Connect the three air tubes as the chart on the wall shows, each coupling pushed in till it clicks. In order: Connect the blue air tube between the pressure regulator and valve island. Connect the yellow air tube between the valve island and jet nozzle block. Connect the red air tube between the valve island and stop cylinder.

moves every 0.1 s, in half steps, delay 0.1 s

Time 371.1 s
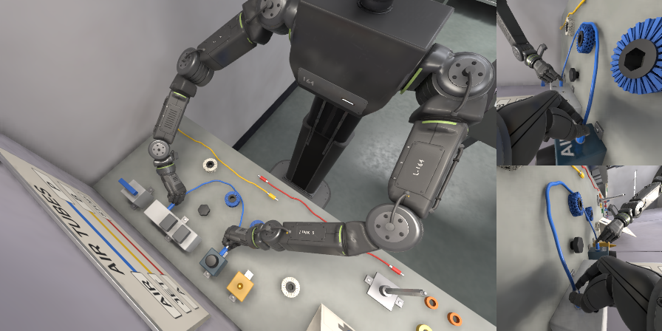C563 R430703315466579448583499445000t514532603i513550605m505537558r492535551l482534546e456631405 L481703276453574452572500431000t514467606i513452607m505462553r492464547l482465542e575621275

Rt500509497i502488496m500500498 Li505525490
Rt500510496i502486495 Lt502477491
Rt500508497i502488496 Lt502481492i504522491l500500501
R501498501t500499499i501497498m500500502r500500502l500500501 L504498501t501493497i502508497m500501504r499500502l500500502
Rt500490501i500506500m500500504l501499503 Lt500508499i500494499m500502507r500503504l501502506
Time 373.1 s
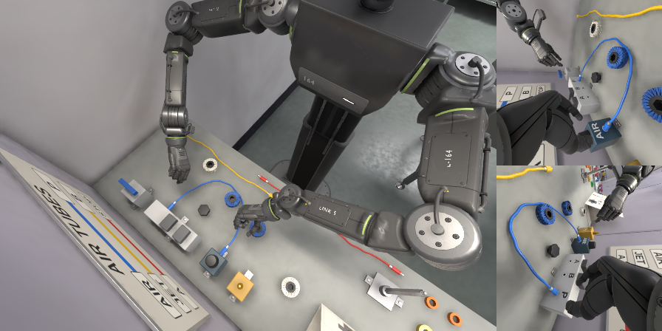C563 R436678329448578465558502418016t513519604i513560605m505537562r492534555l482532550e450610429 L494678284469575441588500453017t513481604i513440606m506463562r492466555l482468550e578598266

R476498494499552504500 L511498467499456501500
R476498494499552504500 L511500467497456500500
R476498494499552504500 L508500467497456500500
R477500493499552504500 L510502466499456499500e481510510
R477500493499552504500 L508500467500456500500e481510510
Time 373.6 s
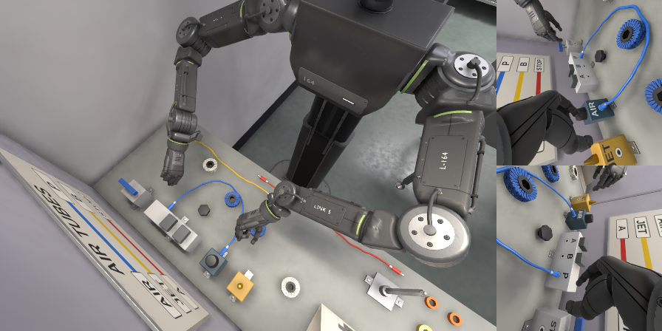C563 R430678328438577485526502403016t513519604i513560605m505537562r492534555l482533550e455621428 L496678277488574434598500482017t513481604i513440606m506463562r492466555l482468550e577602267

R477500493499552504500 L511500467500456500500e479510511
R478500494502552504500 L511500467497456500500
R478500494502550504500 L511500467497458500500
R477500493502550504500 L510500466499458499500e475510513
R477500493500550503500 L510500466500456500500e472504513
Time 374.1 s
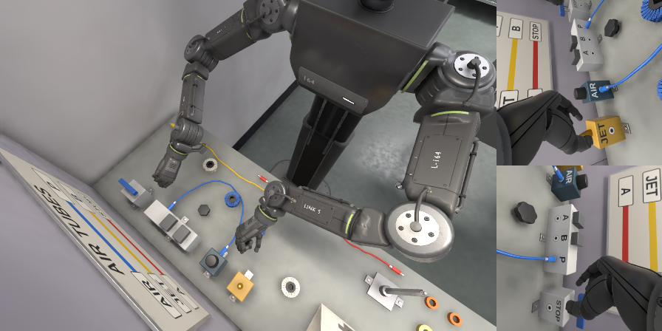C563 R425678327435576508490502401016t513519604i513560605m505537562r492534555l482532550e460631422 L498678270509574433599499512017t513481604i513440606m506463562r492466555l482468550e574604269

R478500491500550503500 L510500466500456500500e472504513
R477500493500550503500 L510498466499456501500e474508514
R477500493502550504500 L510498466497456500500
R477500493502550504500 L510500466499458499500e470502516
R478500491502548504500 L508500467499460499500e457482518
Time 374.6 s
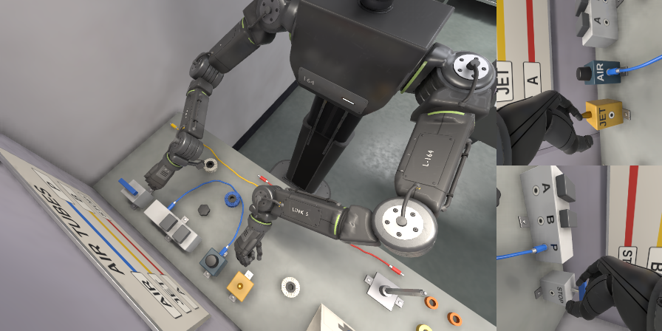C563 R419679327441575531456502410016t513519604i513560605m505537562r492534555l482532550e463639410 L500678263529574439591499542017t513481604i513440606m506463562r492466555l482468550e569606272

R480498493500544503500 L508500470500464500500e451468518
R481494488499538504500e528522433 L507498474499468501500e456470519
R485494489499530504500e562544432 L506498478499474501500e466478517
R491498498500522503500e578554441 L506496484499480501500e475486513
R497504506501514501500e563542460
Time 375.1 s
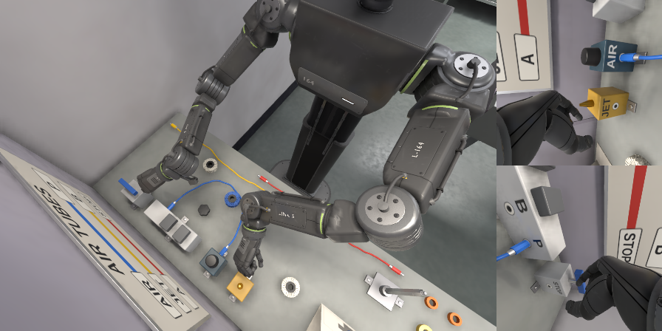C563 R415678325450574545433500426016t513519604i513560605m505537562r492534555l482533550e469644397 L502679257543573447578500562017t513481604i513440606m506463562r492466555l482468550e561601275

hold
L503498500
hold
hold
hold
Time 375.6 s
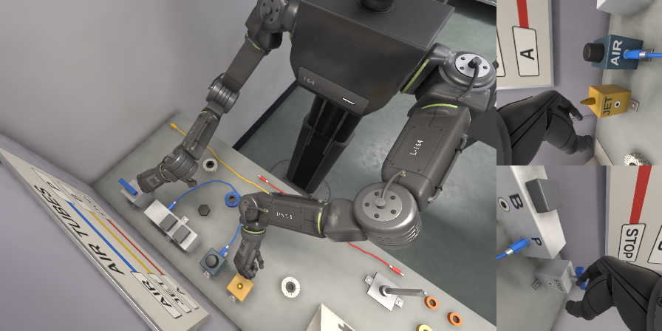C563 R415679326452573548429500429016t513519604i513560605m505537562r492534555l482532550e477649392 L502679257544573448576500565017t513481604i513440606m506463562r492466555l482468550e559600276

hold
B498499500
B492495500
B482489500
R503496508500500500500 B471482501
L502492513499500499500 B462476501
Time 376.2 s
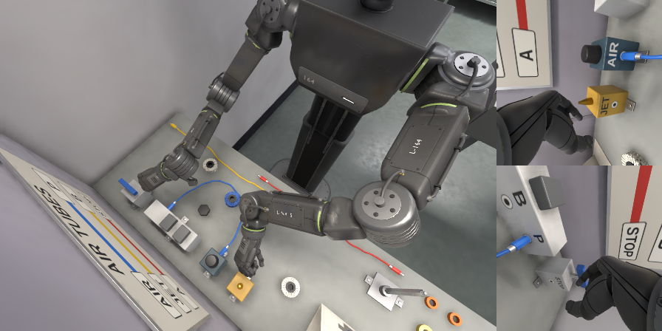C563 R415679328452573549429501429016t513519604i513560605m505537562r492534555l482532550e477649397 L503679259544574449576499565017t513481604i513440606m506463562r492466555l482468550e560600280

B454471501
B449468501
R500500500 B445465501
B443464501
B443464501
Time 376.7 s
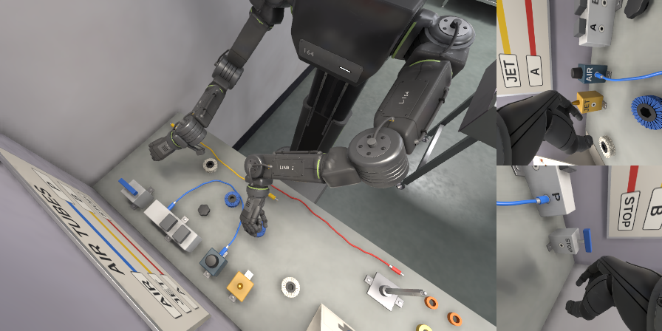C563 R419679357452573548430500429016t513519604i513560605m505537562r492534555l482532550e480649424 L507678289545573448576499565017t513481604i513440606m506463562r492466555l482468550e563600308

B445466501
B449468501
B455472501
B462476501
B471482501
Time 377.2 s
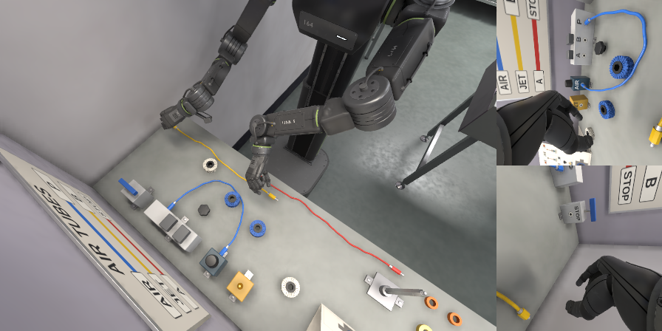C563 R422679390452573548430500429016t513519604i513560605m505537562r492534555l482533550e483649456 L510678321545573448576499565017t513481604i513440606m506463562r492466555l482468550e567600340

L503502494 B481488501
hold
hold
hold
hold
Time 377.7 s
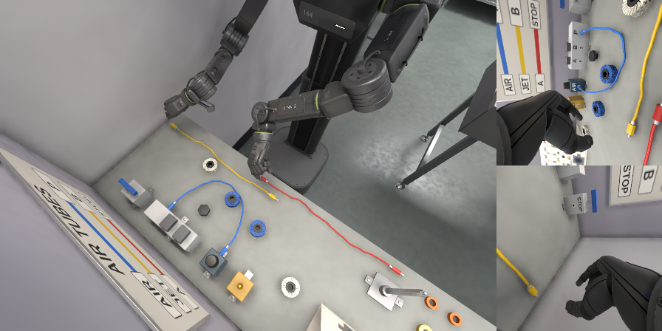C563 R423679399451573548430500429016t513519604i513560605m505537562r492534555l482533550e484649465 L512679331545573449575499566017t513481604i513440606m506463562r492466555l482468550e568600350

hold
hold
R499516510e511506494 L506514503
R495536509e521512492 L510538495
R491558510e524514495 L512560492
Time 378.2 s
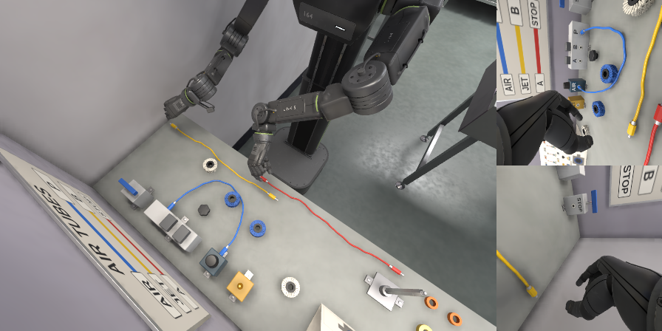C563 R423679399451573548430500429016t513519604i513560605m505537562r492534555l482532550e485649466 L512679331545573449575499566017t513481604i513440606m506463562r492466555l482468550e568600350

R489568512 L514570491499500501500
R488570516499500501500 L515572495
R489566517 L514568497
R491558516 L513558498
R493548513 L510548498
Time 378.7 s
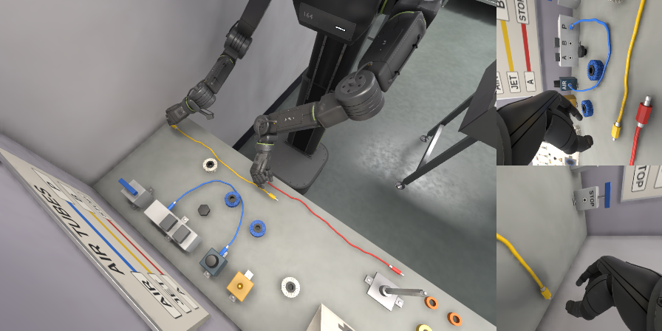C563 R421693401451573548430500429016t513519604i513560605m505537562r492534555l482532550e488652466 L514692329545573448575500566017t513481604i513440606m506463562r492466555l482468550e568610353

R496530507 L507532498
L506516500
hold
hold
hold
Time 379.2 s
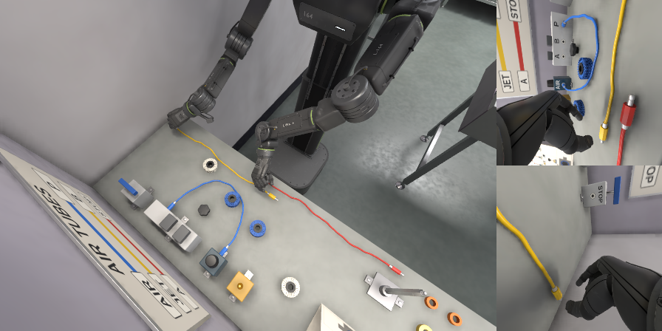C563 R419699403451573548430500429016t513519604i513560605m505537562r492534555l482533550e489652466 L515699328545573448575500566017t513481604i513440606m506463562r492466555l482468550e568615356

hold
R499516501t500502500i500498500 L504516496t500498500i500502500e507524507
R496534502t500505499i500495499 L507534493t500494499i500506499l500500499e512542514
R493546502t500501500i500498500 L510546493t500498500i500503500l500499500e511550521
R493546502t500502500i500498500 L510548493t500497499i500503499e511548524
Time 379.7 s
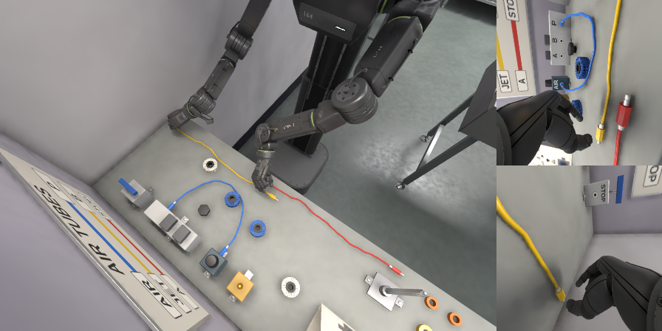C563 R419702403451573548430500429012t513522604i513557605m505537562r492534555l482532550e489652465 L515702328545573448575500566012t513478604i513444605m506463562r492466555l482468550e569617356

R494540503t501508498i501492498m500500498r500500498l501501499 L510540495t501492498i501509498m500500499r500500499l500500499e508542521
R497532503t500499500i499500500m500500501r499500500l501500500 L508534497t500499500i500501500m500501500r500501500l501500500e506536520
R499526504t500504499i500495499m500500499 L507526498t500495499i500505499m500500499r500500499l500500499
R500520503t499497501i499503501m500500501r500500501 L507522498t499503501i499495501m500500501r500500501l500500501
R500512503t500503500i501497500
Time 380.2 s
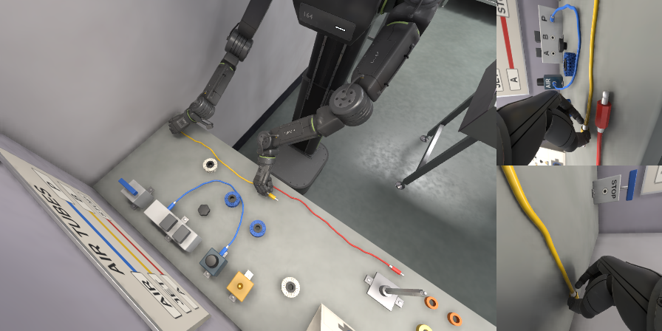C563 R417710403451573548430500429007t513525603i513553604m505536562r491534555l482533550e489651462 L516710327545573448575500566005t513473603i513449604m506463561r492466555l482467549e571625360

Rt500498501i500503501
hold
Rt501497501 Lt501502501
Rt501497501i500503501 Lt501502501i500498501
Rt501497501 Lt501502501
R501502501t501504501i500497501 Lt501496500i500503500
R500498503t501505500 L503498500t501495500i500504500
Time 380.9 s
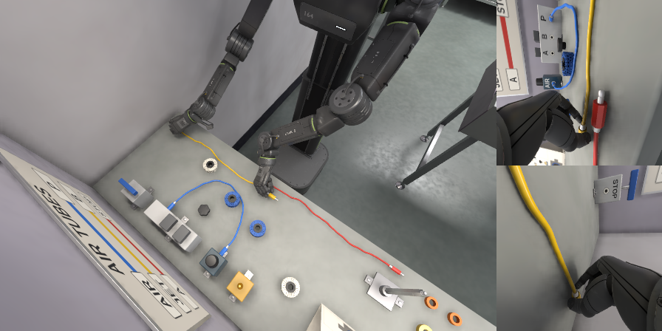C563 R417711403451573548430499429009t512523604i513553605m505536562r492534555l482533550e489651460 L517711327545573448575500566009t512476604i513446605m506463563r492466556l482467550e570627361

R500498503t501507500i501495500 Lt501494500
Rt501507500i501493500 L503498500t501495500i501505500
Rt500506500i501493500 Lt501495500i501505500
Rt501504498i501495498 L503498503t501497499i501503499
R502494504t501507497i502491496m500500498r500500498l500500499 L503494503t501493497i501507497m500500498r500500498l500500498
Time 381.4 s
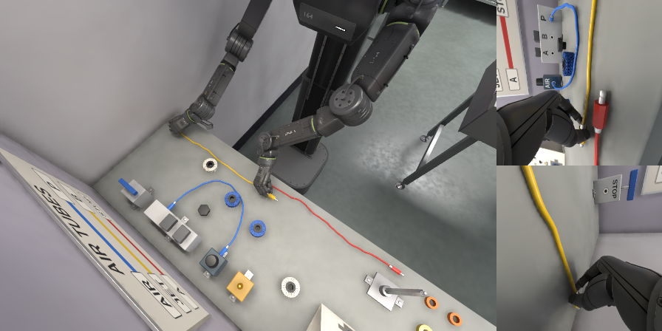C563 R417711403451573547430500429000t512530605i513550607m505536562r492534555l482533550e489651461 L517711326545573448575500566003t512471605i513449606m506463563r492466556l482467550e571626361

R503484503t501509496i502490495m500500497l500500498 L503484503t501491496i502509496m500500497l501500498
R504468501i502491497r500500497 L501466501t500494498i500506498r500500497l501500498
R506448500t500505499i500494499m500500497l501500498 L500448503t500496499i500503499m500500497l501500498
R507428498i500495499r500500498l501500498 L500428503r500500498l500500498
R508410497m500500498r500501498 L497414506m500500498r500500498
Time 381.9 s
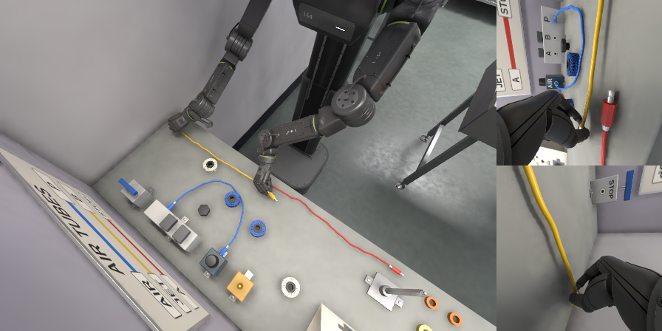C563 R417707403451573548430500429000t512531604i514548606m505537559r492534553l482533548e489652463 L516706327545573448575500566000t513470604i513451605m506463559r492466553l483467548e572624358

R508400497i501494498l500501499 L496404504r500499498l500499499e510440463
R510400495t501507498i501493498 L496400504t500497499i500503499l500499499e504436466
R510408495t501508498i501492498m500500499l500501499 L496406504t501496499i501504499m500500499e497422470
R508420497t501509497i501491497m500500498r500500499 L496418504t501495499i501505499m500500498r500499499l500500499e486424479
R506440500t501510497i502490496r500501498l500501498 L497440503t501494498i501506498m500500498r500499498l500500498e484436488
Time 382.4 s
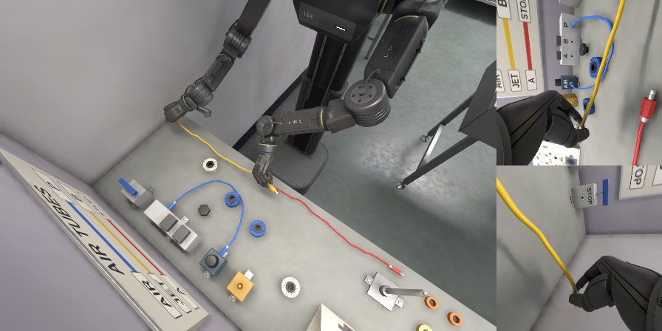C563 R419688402451573547430500429000t512530605i513548606m505537557r492535551l482534546e487651467 L515688327544573448576500565000t513469604i513451605m506463557r492465551l482466546e574611350

R504464501t501511497i502489496m500500498 Lt501493498i501506498m500500498e487462496
Rt501508498i501492498m500501498 Lt500495499i500504499l500499499
R503494500t501506498i501494498m500501500 Lt500497499i500502499
Rm500500501r500499501l500500501 L504498501m500500501r500500501l500500501
R503498500500498500500t501507498i501493498m500499502l500499501
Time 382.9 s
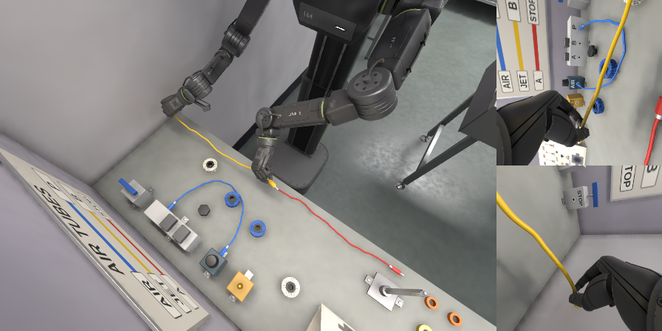C563 R419681402451573548430500429000t512530605i513548606m505538554r492536549l482535544e486651467 L515681328545573448576500566000t513469604i513451605m506463555r492464549l482465544e572603349

Lm500500502r500501501
hold
hold
hold
B501501500
